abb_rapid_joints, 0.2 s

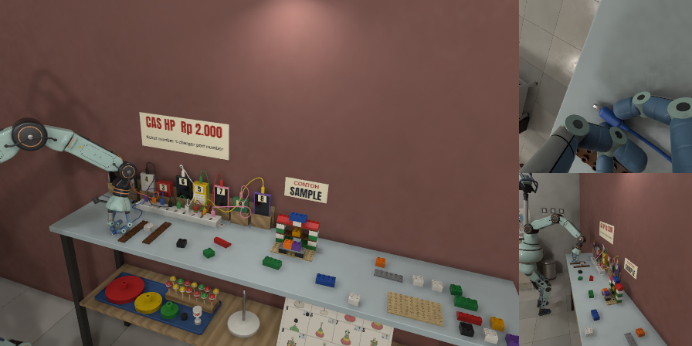R joints 49 58 66 -7 71 -29, 300 -459 8, -38 11 -92, 87 -28 -40, 26, tips 0 27 98, 15 9 132, -16 9 133. Torso joints 282. Base. Camera -873 -1182 829, 91 12 -39, 14 -99 4
MoveAbsJ [49.1,57.9,66.0,-7.3,71.3,-28.7], vmax, fine, tool0;
g_MoveTo 25.8;
Set_thumb [0.0,27.0,98.3];
Set_index [15.2,9.0,132.2];
Set_middle [-15.9,8.7,132.6];
Set_torso [281.6];
Set_base [0.0,0.0,0.0];

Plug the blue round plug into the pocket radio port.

MoveAbsJ [48.9,57.8,66.1,-7.2,71.1,-28.6], vmax, fine, tool0;
g_MoveTo 26.5;
Set_thumb [0.0,27.0,99.3];
Set_index [15.8,8.8,132.2];
Set_middle [-16.0,8.4,132.7];
Set_base [0.0,-0.1,0.0];
